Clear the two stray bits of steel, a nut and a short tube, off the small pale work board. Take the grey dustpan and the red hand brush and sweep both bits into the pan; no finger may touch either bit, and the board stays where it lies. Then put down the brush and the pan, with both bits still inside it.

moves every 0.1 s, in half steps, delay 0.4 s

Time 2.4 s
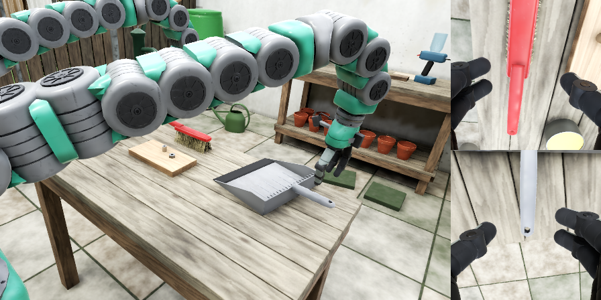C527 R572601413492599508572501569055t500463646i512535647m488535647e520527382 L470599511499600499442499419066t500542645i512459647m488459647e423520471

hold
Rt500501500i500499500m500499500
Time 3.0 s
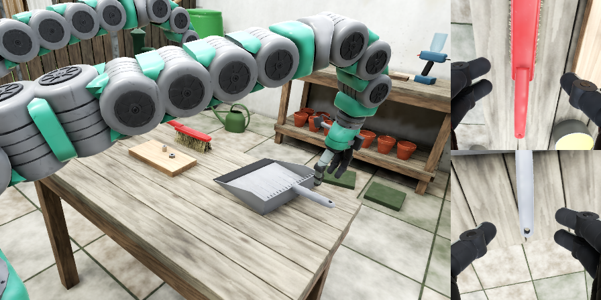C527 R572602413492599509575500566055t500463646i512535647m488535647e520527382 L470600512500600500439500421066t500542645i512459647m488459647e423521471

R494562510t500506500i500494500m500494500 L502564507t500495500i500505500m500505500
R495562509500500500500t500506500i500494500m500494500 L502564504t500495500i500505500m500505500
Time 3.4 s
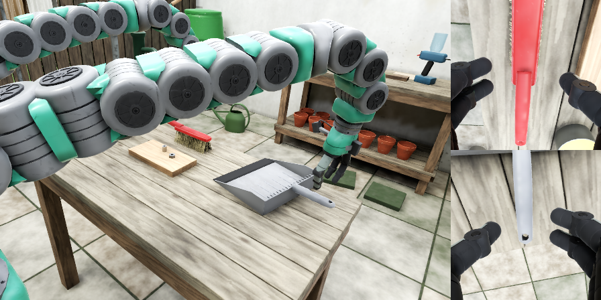C527 R572607414492599509575500566045t500468646i512530647m488530647e520528382 L471606513500600500439500421061t500540645i512461647m488461647e424524472

R499514502t500506500i500494500m500494500 L500518500t500495500i500505500m500505500
Rt500506500i500494500m500494500 L500506500t500495500i500505500m500505500
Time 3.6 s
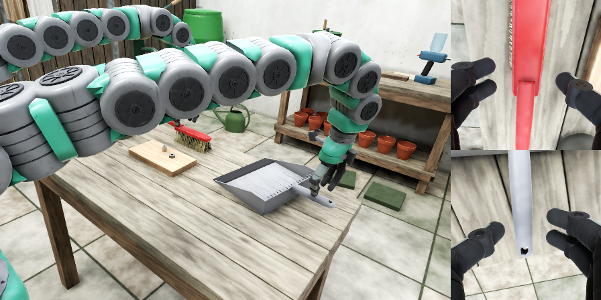C527 R571616416492599509575500566036t500473646i512526647m488526647e521533384 L471614514500600500439500421055t500536646i512465647m488465647e425529473

Rt500506500i500494500m500494500 Lt500495500i500505500m500505500
Rt500506500i500494500m500494500 Lt500495500i500505500m500505500
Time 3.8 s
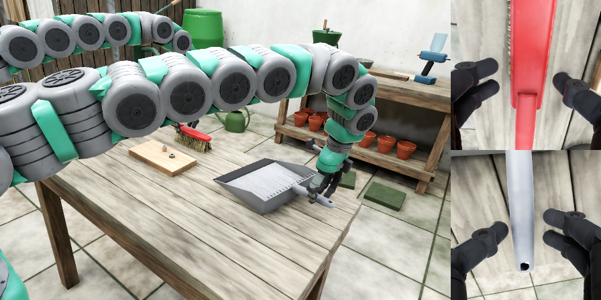C527 R571619416492599509575501566031t500475646i512523647m488523647e521534384 L471618514500600500439500421050t500534646i512467647m488467647e425531473

Rt500502499i500498499m500498499 Lt500495500i500505500m500505500
R500502500t500514494i500490496m500490496 Lt500495500i500505500m500505500
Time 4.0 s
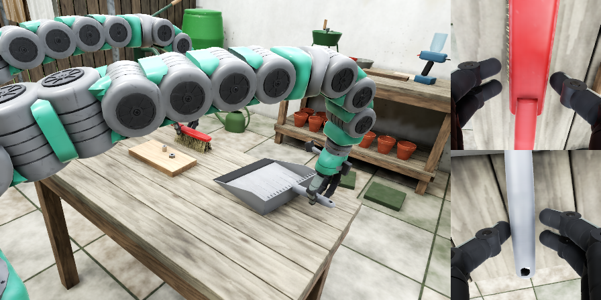C527 R571620416492599509575500566024t500479646i512520647m488520647e521535384 L471619514500600500439500421044t500531646i512470647m488470647e425532474

Rt500525487i500481491m500481491 Lt500499500i500506500m500506500
Rt500532482i500476488m500476488 Lt500492497i500506498m500506498
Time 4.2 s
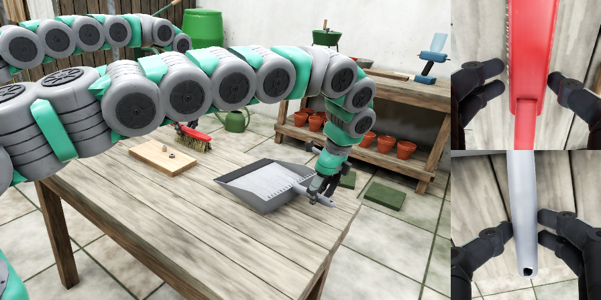C527 R571620416492599509575500566019t500481646i512517647m488518647e521534384 L471619514500600500439500421039t500528646i512473647m488473647e425532474

Rt500530483i500477489m500476489 Lt500480492i500514495m500514495
R500496500t500530483i500477489 L500494500t500468485i500521491m500521491
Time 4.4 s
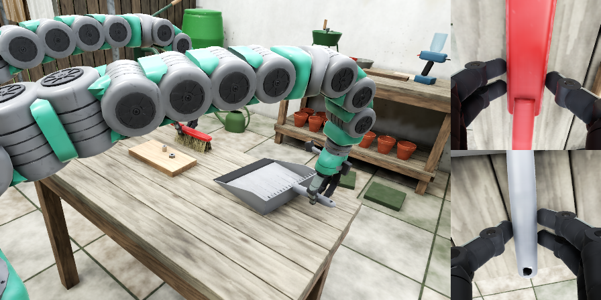C527 R571620416492599509575500566018t500482646i512516647m488517647e521534384 L471619514500600500439500421034t500526646i512475647m488475647e425532474

R500494500 L500484500t500468485i500523491m500523491
R500490500 L500464500i500524491m500524491
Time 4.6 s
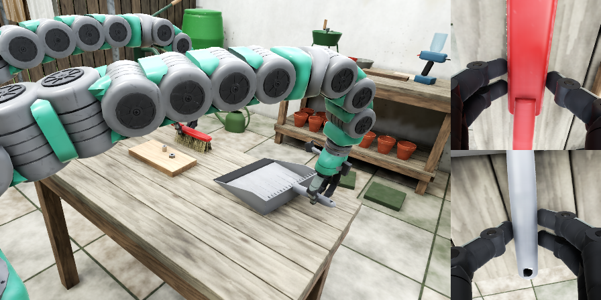C527 R571620416492599509575500566016t500483645i512516646m488516646e521535384 L471619514500600500439500421033t500527646i512477647m488477647e425532474

R500484500 L500446500
R500482500 L500444500
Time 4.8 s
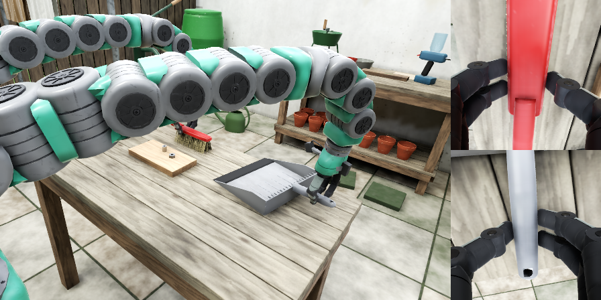C527 R571620416492599509575500566015t500483645i512516646m488516646e521535384 L471619514500600500439500421031t500525645i512477646m488477646e425532474

R500486500 L500460500
R500492500 L500476500
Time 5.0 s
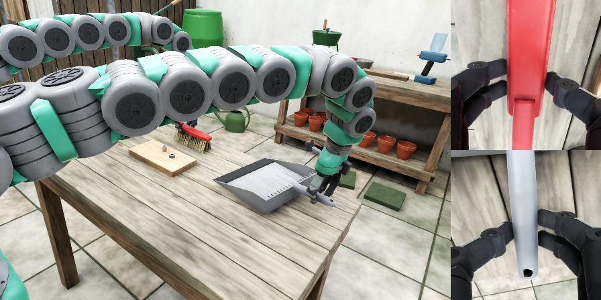C527 R571620416492599509575500566015t500483645i512516646m488516646e521534384 L471617513500600500439500421030t500524645i512477646m488477646e425531473

hold
hold
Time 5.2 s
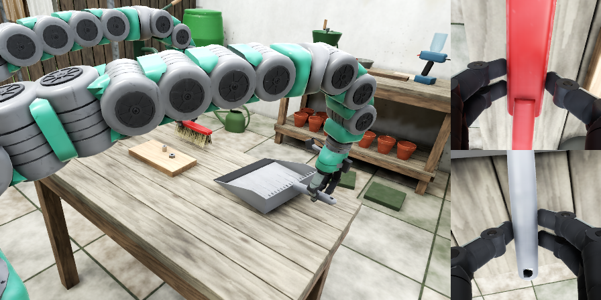C527 R570617416492599509575500566015t500483645i512516646m488516646e520533384 L471609514500600500439500421030t500524645i512477646m488477646e424527473

hold
L500496500
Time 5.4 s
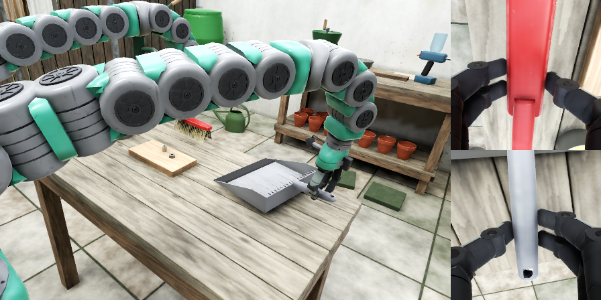C527 R570617416492599509575500566015t500483645i512516646m488516646e520532384 L471607514500600500439500421030t500524645i512477646m488477646e424526473

R496498502 L497494497498498499500
R486498501502496501500 L488490492498492499500
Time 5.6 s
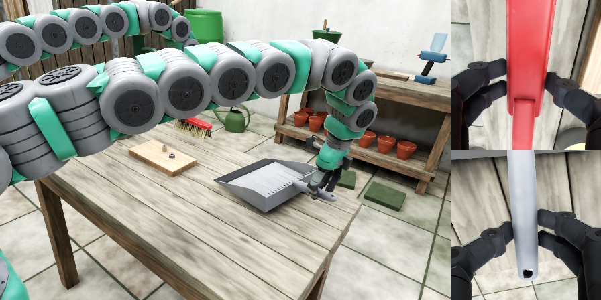C527 R570616416492599509575500566015t500483645i512516646m488516646e520532384 L471607514500600500439500421030t500524645i512477646m488477646e424525473

R477500501502494501500 L479486487497484497500
R469502499500494503500 L468486479498470496500
R465498501500494500500 L457490470498460499500
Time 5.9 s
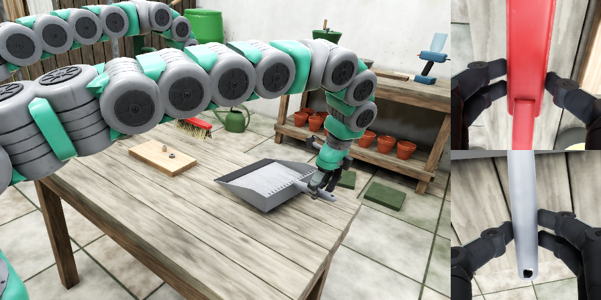C527 R570616416492599509575500566015t500483645i512516646m488516646e520532384 L471606514500600500439500421030t500524645i512477646m488477646e424526473

R462496501500492500500 L456492462498454499500
R460496500500492500500 L455498458498450499500
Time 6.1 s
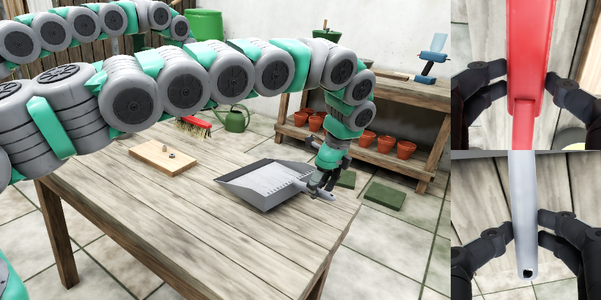C527 R569616416492599509575499567015t500483645i512516646m488516646e519531384 L470606513500600500441500419030t500524645i512477646m488477646e423523472

R459500498500492503500 L456496459500448500500
R459496501502492501500 L459498459500448500500
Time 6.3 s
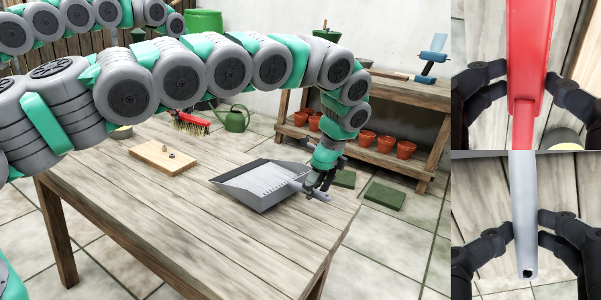C527 R565617416492599509573500568015t500483645i512516646m488516646e516526383 L465604510502600499453500412030t500524645i512477646m488477646e417514470

R455500500499492502500 L460496457500448500500
R452500500499494502500 L463498457499448502500
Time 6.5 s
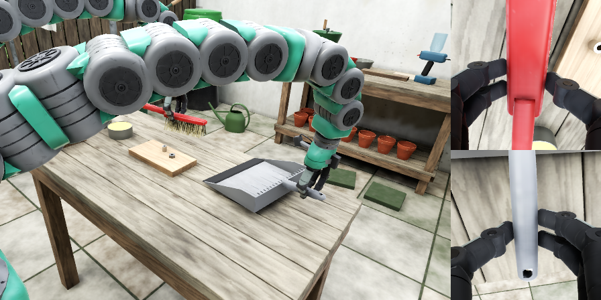C527 R562616416492599509571500570015t500483645i512516646m488516646e515524383 L462604507503600499465500406030t500524645i512477646m488477646e415512469

R452498500502494501500 L463498457499448502500
R457498500502492501500 L468498461500448500500
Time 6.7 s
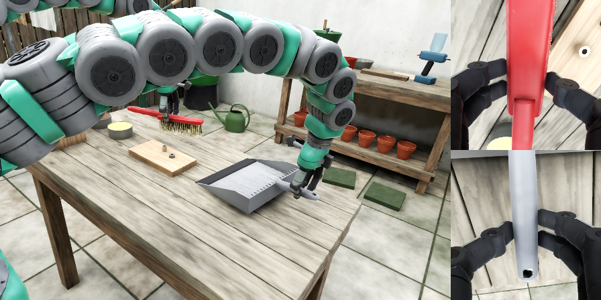C527 R558616416492599509569500572015t500483645i512516646m488516646e513521383 L457604502503600500484500401030t500524645i512477646m488477646e411507466

R467506501499492502500 L468498458500446500500
R479508503500494500500 L472496459500448500500
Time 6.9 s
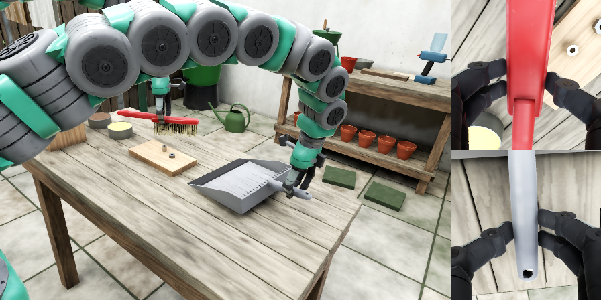C527 R553617416491599508567500574015t500483645i512516646m488516646e510518383 L453604498503600501503501400030t500524645i512477646m488477646e407502463

R483512501502494501500 L476500463497452500500
R484514500 L483498471497456500500
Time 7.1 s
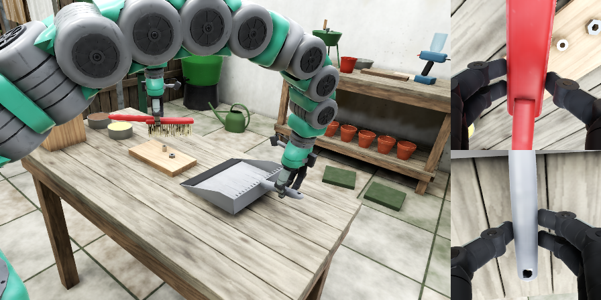C527 R546616416491599508565500576015t500483645i512516646m488516646e506514382 L448604492503600501528501404030t500524645i512477646m488477646e404498458

R484510500 L487502478500466500500
R484506497500498503500 L493506486500476500500
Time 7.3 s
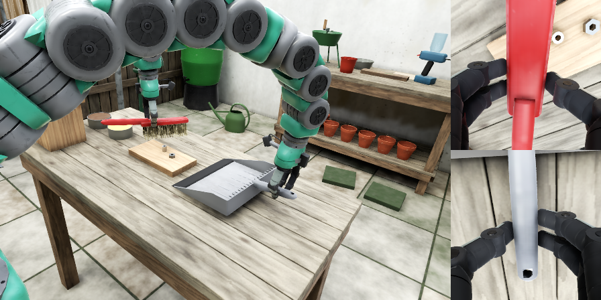C527 R543617416491599507563500577015t500483645i512516646m488516646e505513382 L445604487502600502546501411030t500524645i512477646m488477646e402495454

R487504497502498504500 L500514494500488500500
R488506495505500507500 L501522498
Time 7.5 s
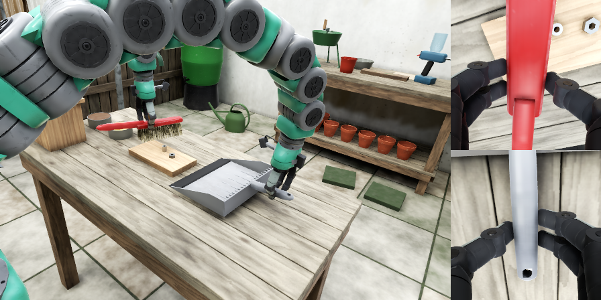C527 R542618416491599508562500578015t500483645i512516646m488516646e505513382 L443604484502600502558500418030t500524645i512477646m488477646e401494453

R492508493508500509500 L500526500
R498510493508498509500 L500524500
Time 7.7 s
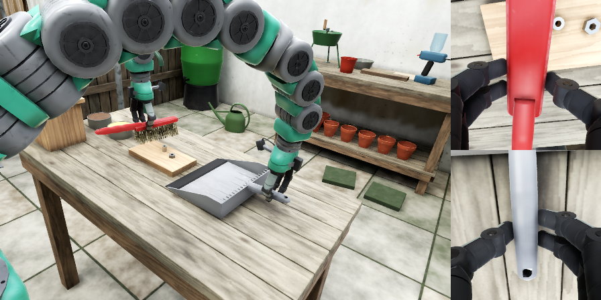C527 R539620416490599508562500579015t500483645i512516646m488516646e504513382 L441604481502600502570500429030t500524645i512477646m488477646e401494450

R501508496506498508500 L500518500
R501506498503500505500 L500510500
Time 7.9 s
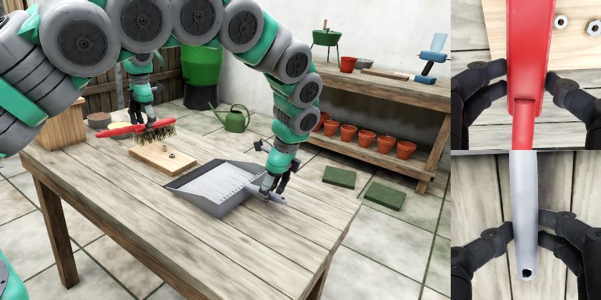C527 R538620416489599508561500579015t500483645i512516646m488516646e504513382 L441606481502600502572500431030t500524645i512477646m488477646e402494450

L498504499
hold
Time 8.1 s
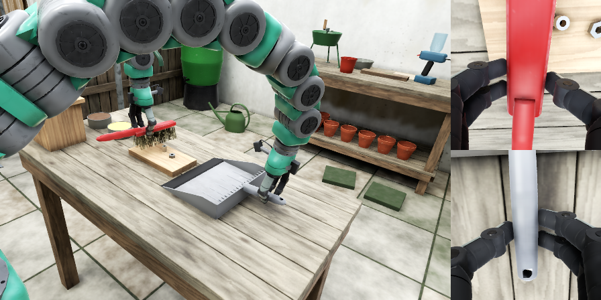C527 R537621415486598511562500579015t500483645i512516646m488516646e505514379 L441609481502600502572500431030t500524645i512477646m488477646e403496451

hold
hold
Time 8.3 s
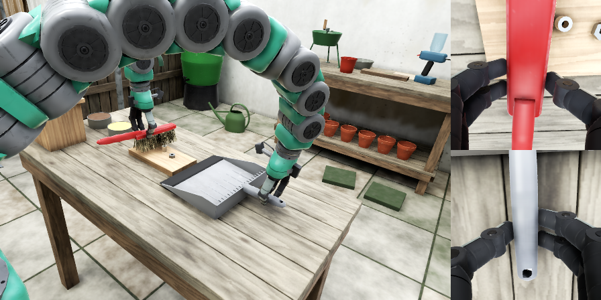C527 R537622415483598514561500579015t500483645i512516646m488516646e507515378 L441611481502600502572500431030t500524645i512477646m488477646e403498451

L500500500
R499502502 L500502500
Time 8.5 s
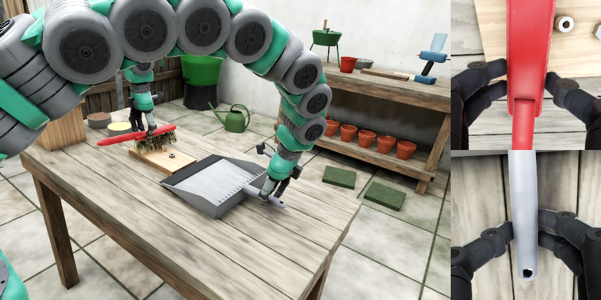C527 R538622415482597514561500579015t500483645i512516646m488516646e508516378 L441612481502600502572500431030t500524645i512477646m488477646e403498451

R496502502 L500504497502498501500
R495502503 L501506496
L505504491503500500500
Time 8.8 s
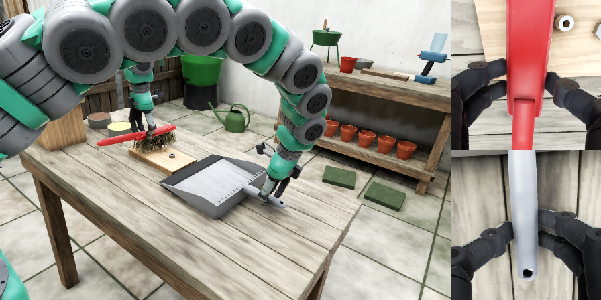C527 R538622415482597514561500579015t500483645i512516646m488516646e508516378 L441612481502600502572500431030t500524645i512477646m488477646e403498451

R497500503 L513502485
L525500474
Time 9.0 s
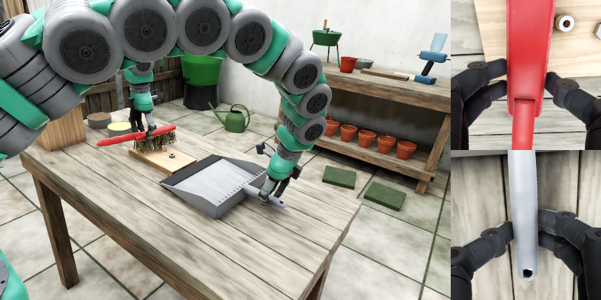C527 R537622415482597514561500579015t500483645i512516646m488516646e507516378 L441612481502600502572500431030t500524645i512477646m488477646e404498451

L536500465500502500500
L543500458500506500500
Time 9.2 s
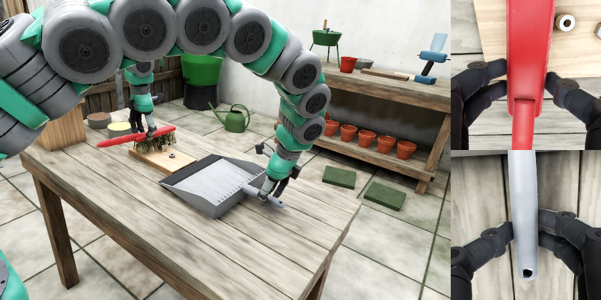C527 R537622415482597514561500579015t500483645i512516646m488516646e507516378 L441613480501600503573501431030t500524645i512477646m488477646e404499451

L545500455500508500500
L548500452500506500500t500470487i500525490
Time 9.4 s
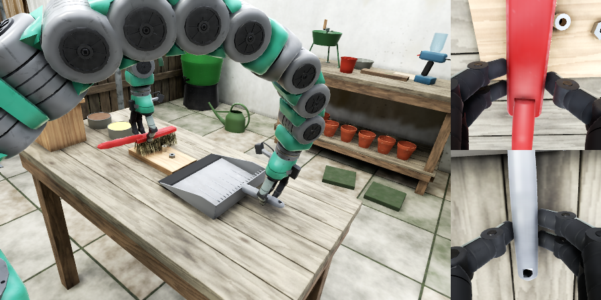C527 R537622415482597514561500579015t500483645i512516646m488516646e507516378 L442613479501600504573502431030t500524645i512477646m488477646e405499449

L551500449
L548500449
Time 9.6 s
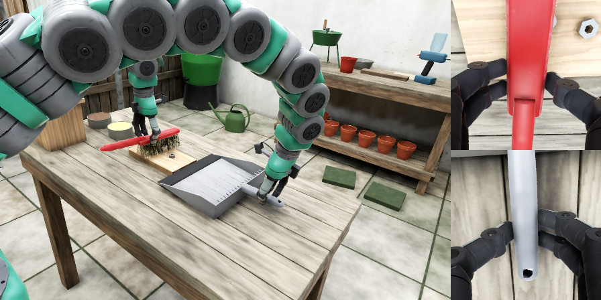C527 R537622415482597514561500579015t500483645i512516646m488516646e507516378 L446613475501600504572502431030t500524645i512477646m488477646e408499446

L548498449
L548498452
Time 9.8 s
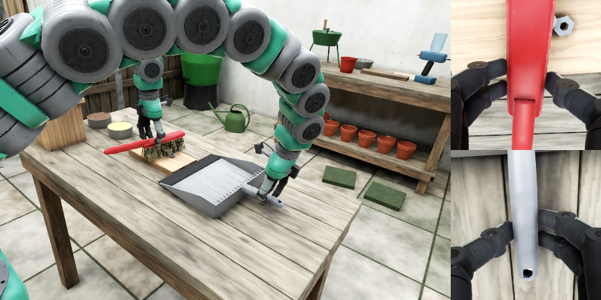C527 R537622415482597514561500579015t500483645i512516646m488516646e507516378 L451613470501600504570502429030t500524645i512477646m488477646e412500442

L554498454
L557498454500496497500
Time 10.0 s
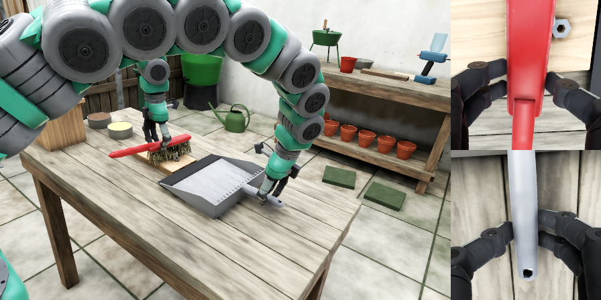C527 R537622415482597514561500579015t500483645i512516646m488516646e507516378 L457613465501600504569502428030t500524645i512477646m488477646e416501438

L557498454498492499500
L554502454500490500500
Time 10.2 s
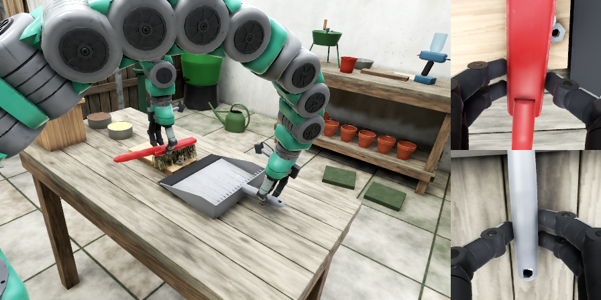C527 R537622415482597514561500579015t500483645i512516646m488516646e507516378 L462613459500600504569502428030t500524645i512477646m488477646e419502434

L557502454501490498500
L551504457500490500500
